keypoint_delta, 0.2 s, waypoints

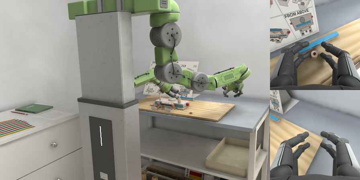R 586 385 1593, 7 64 77, 100 0 -10, 31, tips 18 -24 147, 18 23 147, -18 23 146, -18 -23 147. L 276 436 1814, 70 64 31, 41 0 -91, 31, tips 19 24 146, 18 -24 147, -18 -23 147, -18 24 146. Base. Camera 485, -1 21 98, 100 5 0

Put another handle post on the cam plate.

R500500500505500500496500501t500500500i500500500m500500500r500500500 L500500500496500508504500492t500495500i500505500m500505500r500495500 B500500500
